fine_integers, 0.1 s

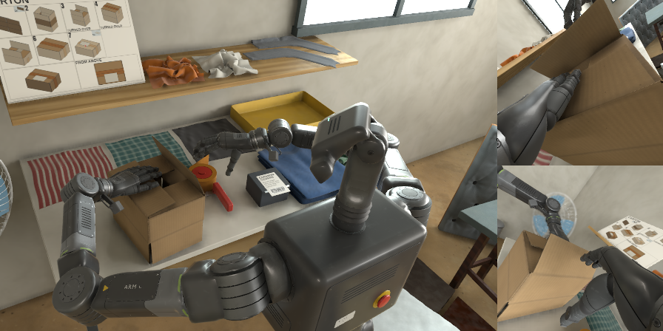R 521 8 1045, 24 47 -85, 38 76 53, 96, tips 15 -12 123, 21 106 124, 4 106 126, -12 107 122, -28 104 102. L 567 229 945, 16 -35 -92, -38 84 -39, 30, tips 56 -104 74, 27 -144 97, 4 -153 102, -18 -145 98, -40 -123 85. Base. Camera -358 508 1805, 65 -47 -60, -52 -85 10
52096,828,104550,6681,28256,8072,9600,1467,-1221,12298,2119,10560,12426,404,10602,12579,-1233,10665,12150,-2784,10435,10222,56681,22901,94535,-6326,29352,-5916,2965,5609,-10368,7434,2666,-14352,9704,390,-15314,10163,-1821,-14455,9786,-3956,-12330,8508,0,0,0

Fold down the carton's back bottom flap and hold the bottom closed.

52094,841,104550,6675,28257,8070,9589,1466,-1213,12298,2099,10588,12397,404,10597,12583,-1236,10672,12148,-2857,10459,10196,56707,22887,94427,-6340,29406,-5836,3001,5589,-10395,7521,2745,-14309,9753,382,-15316,10158,-1721,-14455,9786,-3953,-12196,8671,-7,-15,-1
